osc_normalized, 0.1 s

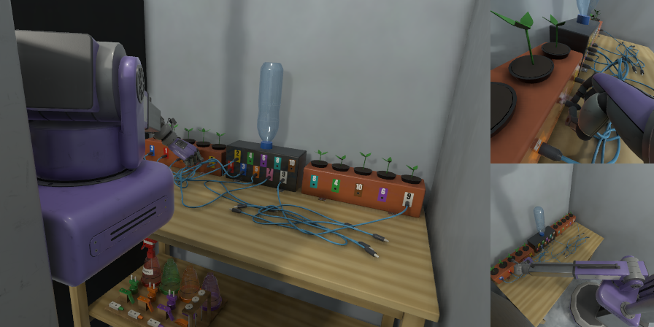R 796 251 36, 46 1 -89, -2 -100 -2, 0, tips 15 38 105, 19 57 103, 7 32 69, -8 29 64, -17 31 56. Base. Camera -304 -407 444, 89 35 -30, 38 -92 5

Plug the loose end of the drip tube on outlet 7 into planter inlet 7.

[0.021, 0.001, 0.002, 0.000, 0.000, 0.000, 1.00, 0.000, 0.000, 0.000, 0.000, 0.000, 0.000, 0.000, 0.000, 0.000, 0.000, 0.000, 0.000, 0.000, 0.000, 0.000, 0.000, 0.000, 0.000]
